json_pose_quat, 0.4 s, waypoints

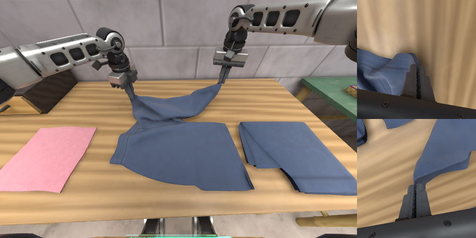R 593 -190 953, 5 1 -100, 19 98 1, 3. L 549 208 906, 5 0 -100, 96 -27 5, 3. Base. Head 0 48. Camera 119 0 1225, 67 0 -74, 0 -100 0
{"right": {"position": [0.593, -0.190, 0.953], "rotation": [0.024, 0.097, 0.995, 0.005], "gripper": 0.003}, "left": {"position": [0.549, 0.208, 0.906], "rotation": [0.015, 0.795, 0.606, 0.023], "gripper": 0.003}, "base": [0.000, 0.000, 0.000], "head": [0.001, 0.839]}

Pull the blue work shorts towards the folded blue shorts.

{"right": {"position": [0.575, -0.195, 1.008], "rotation": [0.037, 0.317, 0.948, 0.015], "gripper": 0.006}, "left": {"position": [0.528, 0.221, 0.934], "rotation": [0.024, 0.760, 0.648, 0.031], "gripper": 0.005}}
